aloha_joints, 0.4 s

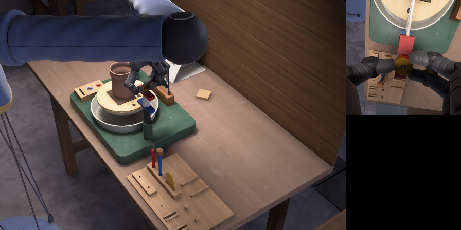R joints 99 46 -108 126 -77 -2 160, 602 -220 1044, 0 0 -100, 99 15 0, 20, tips 0 -25 158, 15 17 160, -15 18 160. Torso joints 843. Base. Camera -59 -1430 2106, 41 64 -65, 84 -54 0
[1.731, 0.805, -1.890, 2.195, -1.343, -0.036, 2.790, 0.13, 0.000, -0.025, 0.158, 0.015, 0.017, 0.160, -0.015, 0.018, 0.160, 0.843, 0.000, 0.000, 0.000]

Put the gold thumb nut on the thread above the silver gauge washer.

[1.734, 0.806, -1.899, 2.196, -1.333, -0.037, 2.837, 0.18, 0.000, -0.029, 0.159, 0.015, 0.022, 0.161, -0.015, 0.023, 0.160, 0.845, 0.000, 0.000, 0.000]
